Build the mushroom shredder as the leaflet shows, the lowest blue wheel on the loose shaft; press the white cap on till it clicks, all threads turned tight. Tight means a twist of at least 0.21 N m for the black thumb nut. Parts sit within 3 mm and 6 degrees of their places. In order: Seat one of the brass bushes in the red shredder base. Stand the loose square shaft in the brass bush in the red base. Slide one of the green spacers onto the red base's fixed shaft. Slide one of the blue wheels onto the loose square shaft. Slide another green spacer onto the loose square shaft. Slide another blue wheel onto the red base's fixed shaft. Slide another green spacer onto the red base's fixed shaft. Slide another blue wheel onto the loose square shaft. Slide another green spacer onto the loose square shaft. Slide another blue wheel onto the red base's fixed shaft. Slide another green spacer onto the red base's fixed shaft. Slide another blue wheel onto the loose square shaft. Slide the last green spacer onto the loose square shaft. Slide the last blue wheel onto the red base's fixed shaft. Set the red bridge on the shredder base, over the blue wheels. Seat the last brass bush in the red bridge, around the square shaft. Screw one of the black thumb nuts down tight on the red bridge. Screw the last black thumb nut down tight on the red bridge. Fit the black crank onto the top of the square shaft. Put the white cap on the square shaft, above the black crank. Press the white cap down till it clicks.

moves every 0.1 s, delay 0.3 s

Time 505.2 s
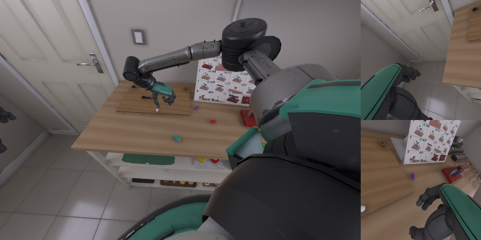C548 R484595361500600500588500547042t515518625i524575626m506575626r490540566l478539559e541523334 L391560293500600501560501420096t515512623i521394624m504394625r487393622l472396602e391563207 E463546

B520509531
B525512540
B530515547
B533516553
B535517557
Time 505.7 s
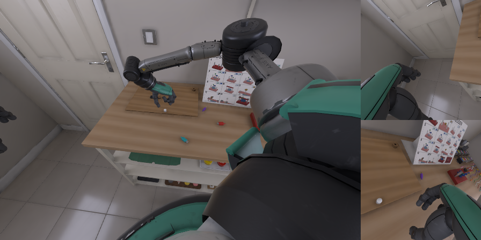C548 R483595361499600500588501547042t515518625i524575626m506575626r490540566l478539559e539523333 L391560293499600501560501420096t515512623i521394624m504394625r487393622l472396602e388563207 E463546

B536518560
B537518561
B536517559
B534517556
B531515551
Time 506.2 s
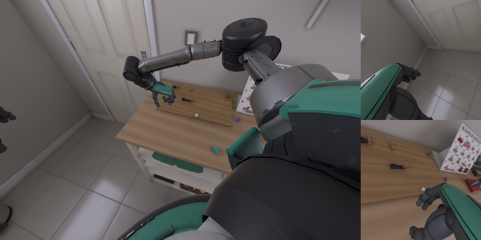C548 R483595360499600500588501547042t515518625i524575626m506575626r490540566l478539559e540523333 L391560293500600501560501420096t515512623i521394624m504394625r487393622l472396602e389563206 E463546

B528513545
B523510537
B517508528
B511505518
hold
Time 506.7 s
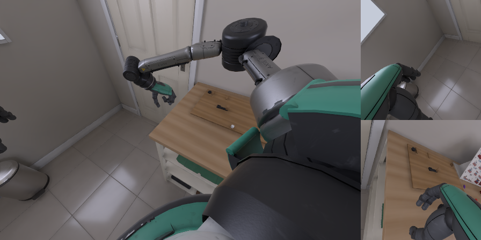C548 R484595360500600500588501547042t515518625i524575626m506575626r490540566l478539559e541523333 L391560293500600501560500420096t515512623i521394624m504394625r487393622l472396602e390563206 E463546

hold
hold
hold
hold
hold
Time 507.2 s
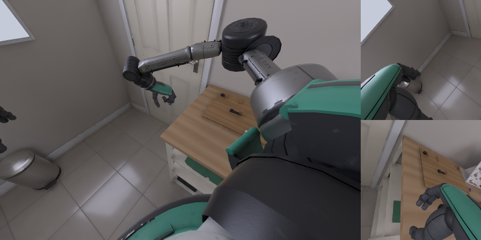C548 R484595360500600500588501547042t515518625i524575626m506575626r490540566l478539559e541523333 L391560293500600501560500420096t515512623i521394624m504394625r487393622l472396602e390563206 E463546

R511502508500497500500t500499500i500501500m500501500
R526504517500494500500
R537507524500491500500
R543508529500489500500
R545509531500489500500
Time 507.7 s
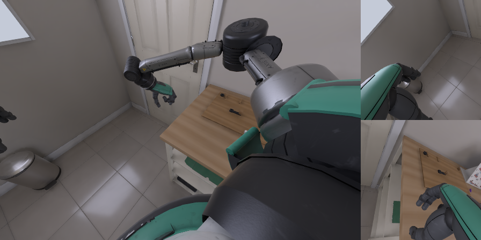C548 R486595362499600500587501548042t515518625i524575626m506575626r490540566l478539559e543523333 L391560293500600501560500420096t515512623i521394624m504394625r487393622l472396602e390563206 E463546

R545508531501489500500
R545508530501488499500
R545508530501488499500
R545507531501489500500
R546507531501489500500e531504487
